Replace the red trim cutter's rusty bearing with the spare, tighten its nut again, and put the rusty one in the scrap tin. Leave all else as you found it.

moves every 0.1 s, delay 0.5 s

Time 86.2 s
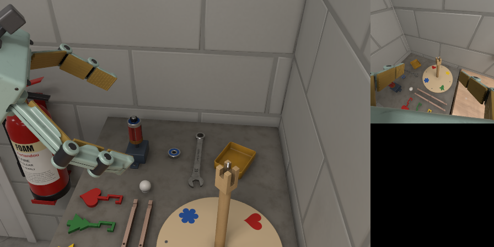C538 R476583360572564528526514404176e329452308

hold
B500503500
B500511500
B500522500
B499533500
B499543500
B500551501
B499556501
B499560500
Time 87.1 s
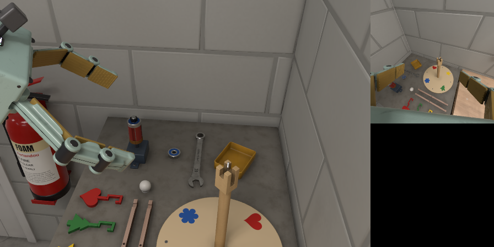C538 R476583364572563529526514404176e330452312

B500562500
B499562500
B499560501
B500556500
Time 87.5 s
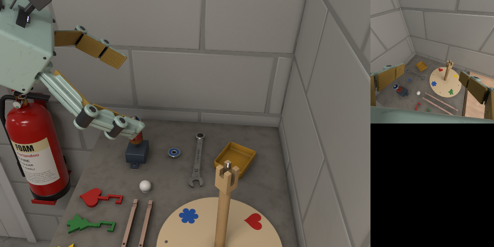C538 R478583382572564529526514404176e331452327

B499550500
B499542500
B500532501
B500522500
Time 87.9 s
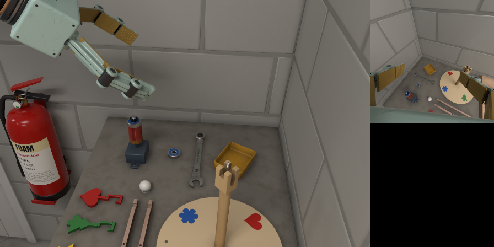C538 R480582412572564529526514404176e335452360

B500511500
hold
hold
hold
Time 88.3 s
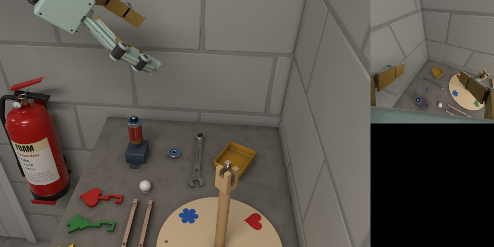C538 R483583431572564528526514404176e336452379

hold
hold
R501502500500501501460
R505510502503504504460
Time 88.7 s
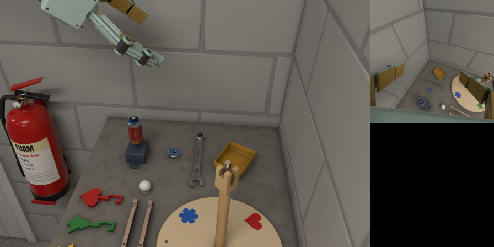C538 R483582434572564528526514404176e337452382

R510519504506508507460
R512522504507511508460
R510519503507512509460
R509517502507512509460
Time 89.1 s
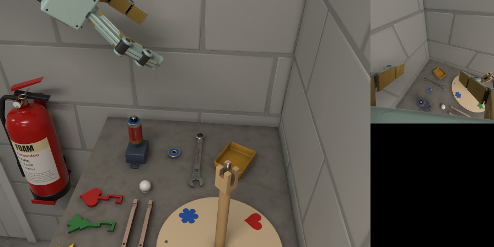C538 R483583434571564528525514404176e337453382

R509518502507512509460
R512521503508513509460
R513525504509516510460
R516529504509519511460
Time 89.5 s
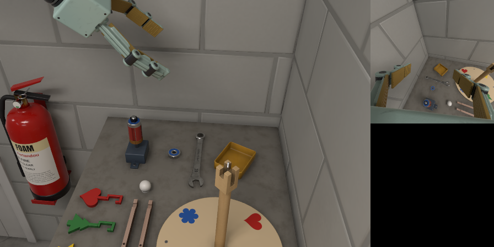C538 R487591435568569525511524404136e344455385

R518532505510522513469
R520537506512526514500
R522543507513530515500
R521545507513532516500
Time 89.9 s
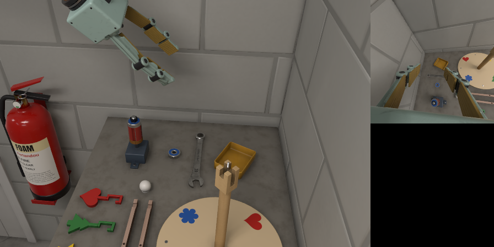C538 R491599437562575521488536407078e352459388

R519545506512532515500
R517547505511532515500
R514548505510533515500
R512549504510534515500
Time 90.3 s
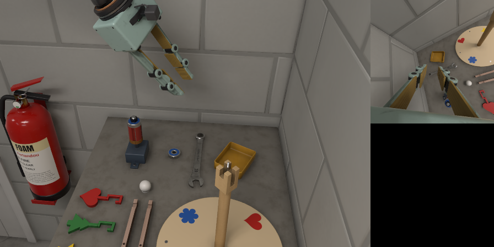C538 R501617440549586512442543430040e372471397

R509549503507530514500
R507549502503521513500
R505547501500512512500
R503545500498505511500
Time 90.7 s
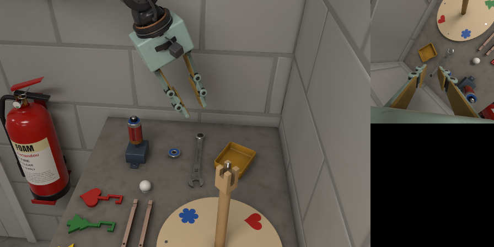C538 R507635442533594507411534469040e388482402

R501537500497501509500
R500527501497500507500
R499515500499499504500
R500506500
